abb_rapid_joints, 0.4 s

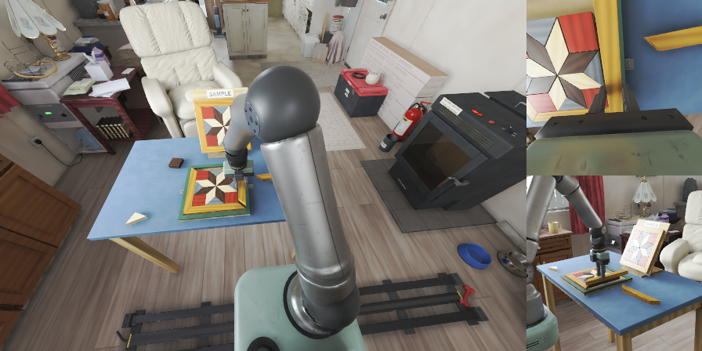R joints -27 28 -4 114 3 38 22, 464 187 70, 0 0 -100, -2 -100 0, 29. Torso joints 464. Base. Camera 8 143 689, 62 -6 -78, -10 -99 0
MoveAbsJ [-27.3,28.0,-4.2,113.8,2.9,38.3,22.5], vmax, fine, tool0;
g_MoveTo 28.6;
Set_torso [464.1];
Set_base [0.0,0.0,0.0];

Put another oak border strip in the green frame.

MoveAbsJ [-27.2,28.6,-3.8,113.2,2.8,38.4,21.6], vmax, fine, tool0;
g_MoveTo 20.6;
Set_base [0.0,0.2,0.0];
